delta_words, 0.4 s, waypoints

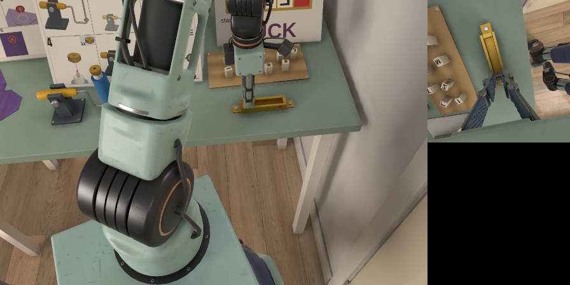R 29 696 614, 0 100 0, 6 0 -100, 17. Base. Camera 1560, -7 82 57, 100 8 0

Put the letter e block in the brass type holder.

R left 1 down 1 tipaway 0 open 11 B500500500
